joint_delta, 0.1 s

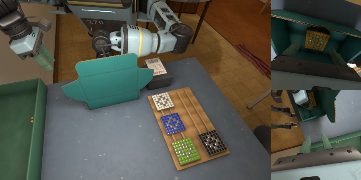R joints 148 18 -97 68 -59 92 -56, 583 -72 1031, -4 20 -98, 95 30 2, 35. L joints 122 29 -84 107 78 -97 98, 519 112 857, 20 8 -98, -36 93 1, 100. Torso joints 305. Base. Camera 938 259 1404, -59 -5 -81, -10 99 2

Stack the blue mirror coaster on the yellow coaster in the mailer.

L542505532499550461492500 B500500500
